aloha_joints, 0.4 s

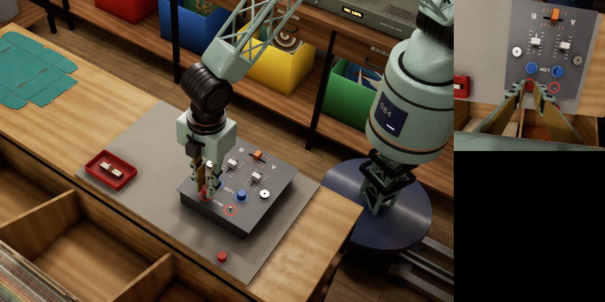R joints -4 45 92 0 44 -21, 874 61 115, 0 0 -100, -43 90 0, 22. Torso joints 166. Base. Camera 1253 761 1154, -35 -56 -75, -87 49 4
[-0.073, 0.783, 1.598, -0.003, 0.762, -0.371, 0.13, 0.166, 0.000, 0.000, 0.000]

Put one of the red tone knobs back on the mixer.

[-0.073, 0.790, 1.602, -0.002, 0.750, -0.372, 0.00, 0.166, 0.000, 0.000, 0.000]
